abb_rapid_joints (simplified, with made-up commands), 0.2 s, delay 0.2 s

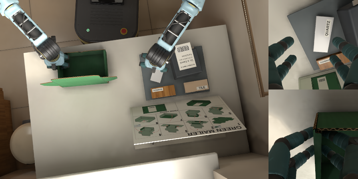R joints 42 24 -63 78 41 -85 -49, 495 -148 841, 6 -10 -99, -9 99 -10, 4, tips 19 -1 128, 19 19 128, -19 20 129, -19 0 128. L joints 57 49 -71 84 71 -84 -69, 498 289 921, -6 1 -100, 20 98 0, 63, tips 19 39 131, 19 -40 131, -19 -39 131, -19 39 131. Torso joints 811. Base. Camera 752 208 2134, -12 0 -99, -3 100 0
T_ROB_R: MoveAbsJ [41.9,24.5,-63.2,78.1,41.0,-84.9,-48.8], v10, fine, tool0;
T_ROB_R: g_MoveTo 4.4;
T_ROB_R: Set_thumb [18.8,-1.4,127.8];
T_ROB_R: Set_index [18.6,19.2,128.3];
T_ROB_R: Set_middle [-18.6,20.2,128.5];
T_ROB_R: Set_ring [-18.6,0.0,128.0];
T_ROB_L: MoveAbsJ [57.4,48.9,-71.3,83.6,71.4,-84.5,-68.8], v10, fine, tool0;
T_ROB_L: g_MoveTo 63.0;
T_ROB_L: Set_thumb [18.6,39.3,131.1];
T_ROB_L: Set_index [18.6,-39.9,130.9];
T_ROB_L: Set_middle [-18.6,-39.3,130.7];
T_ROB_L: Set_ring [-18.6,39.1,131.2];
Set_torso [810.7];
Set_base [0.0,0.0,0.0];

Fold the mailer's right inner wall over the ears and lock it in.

T_ROB_R: MoveAbsJ [41.9,24.4,-63.2,78.1,41.0,-84.9,-48.8], v10, fine, tool0;
T_ROB_R: g_MoveTo 0.0;
T_ROB_R: Set_thumb [19.2,6.7,123.6];
T_ROB_R: Set_index [18.6,2.2,120.3];
T_ROB_R: Set_middle [-18.6,0.2,119.5];
T_ROB_R: Set_ring [-19.6,16.0,119.0];
T_ROB_L: MoveAbsJ [57.6,49.9,-71.2,81.2,71.8,-84.2,-75.9], v50, fine, tool0;
T_ROB_L: g_MoveTo 62.6;
T_ROB_L: Set_thumb [18.6,39.5,130.6];
T_ROB_L: Set_index [18.6,-40.2,130.6];
T_ROB_L: Set_middle [-18.6,-39.0,130.7];
T_ROB_L: Set_ring [-18.6,39.3,131.4];
